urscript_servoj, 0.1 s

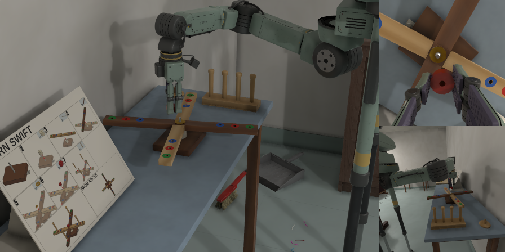R joints 25 97 -80 103 -81 98 -143, 665 222 136, 0 1 -100, -67 74 0, 31. Torso joints 618. Base. Camera -57 1765 898, 36 -82 -44, -92 -39 -1
servoj([0.4445, 1.6924, -1.3959, 1.8021, -1.4108, 1.7068, -2.4934])
rq_move(189)
set_torso([0.618])
set_base([0.000, 0.000, 0.0000])

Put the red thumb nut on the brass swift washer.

servoj([0.4681, 1.6785, -1.4057, 1.8228, -1.4193, 1.7040, -2.5339])
rq_move(254)
set_base([0.000, 0.000, -0.0001])
